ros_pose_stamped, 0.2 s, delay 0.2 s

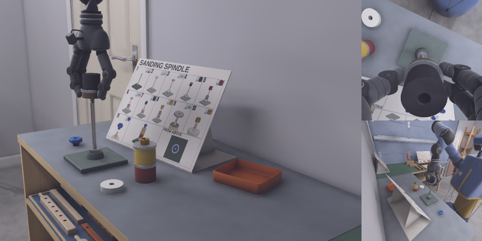R 617 148 211, -3 -2 -100, -66 75 0, 48, tips 0 -35 177, 15 35 178, -15 35 178. Base. Camera 592 -1005 425, 22 94 -26, 97 -23 1
pose: {position: {x: 0.6172, y: 0.1482, z: 0.2115}, orientation: {x: 0.354, y: -0.935, z: 0.005, w: 0.019}}
gripper: {position: 0.0480}
thumb: {thumb_x: 0.0000, thumb_y: -0.0354, thumb_z: 0.1766}
index: {index_x: 0.0152, index_y: 0.0351, index_z: 0.1782}
middle: {middle_x: -0.0152, middle_y: 0.0351, middle_z: 0.1777}
base: {forward: 0.0000, left: 0.0000, turn_left: 0.000}

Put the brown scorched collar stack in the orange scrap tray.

pose: {position: {x: 0.6391, y: 0.1338, z: 0.2409}, orientation: {x: 0.350, y: -0.937, z: -0.002, w: -0.001}}
gripper: {position: 0.0333}
thumb: {thumb_x: 0.0000, thumb_y: -0.0292, thumb_z: 0.1754}
index: {index_x: 0.0152, index_y: 0.0290, index_z: 0.1771}
middle: {middle_x: -0.0152, middle_y: 0.0314, middle_z: 0.1772}
